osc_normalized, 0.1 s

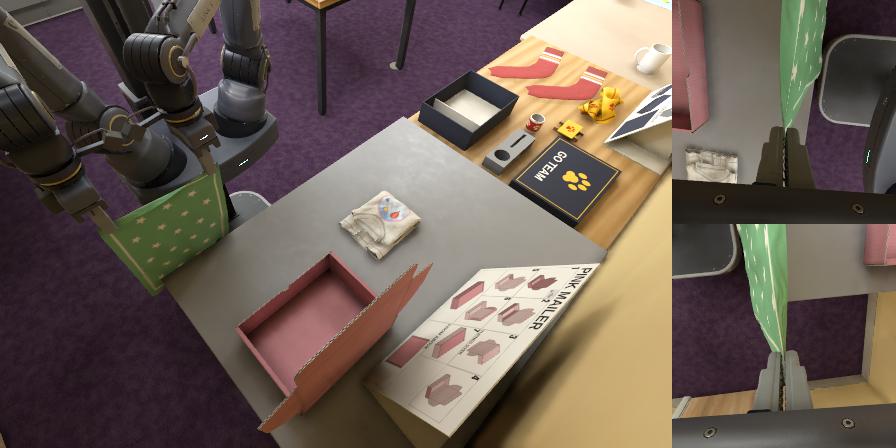R 364 -305 297, 10 -2 -100, 100 0 10, 2. L 365 -97 295, 10 2 -99, -100 1 -10, 2. Base. Camera 889 -253 832, -39 39 -83, 69 73 2

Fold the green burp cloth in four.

[0.050, -0.002, -0.006, 0.001, 0.006, 0.000, 1.00, 0.051, -0.002, -0.005, 0.000, 0.005, 0.000, 0.98, 0.000, 0.000, 0.000]
